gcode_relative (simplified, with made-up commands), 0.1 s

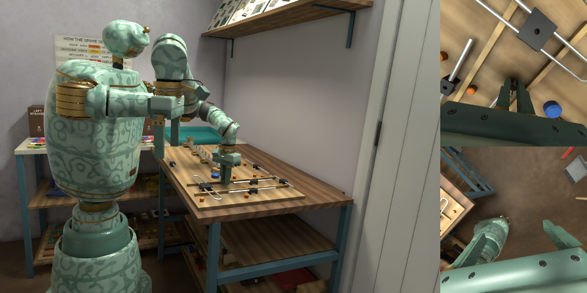R 412 -390 271, 0 0 -100, 0 -100 0, 110. L 512 68 36, 0 0 -100, -80 61 0, 13. Base. Camera 614 -1061 440, -11 97 -23, 99 13 6

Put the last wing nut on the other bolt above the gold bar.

T2 G91 G1 X-3.1 Y6.9 Z15.6 A0.0 B0.0 C3.3 S0.3
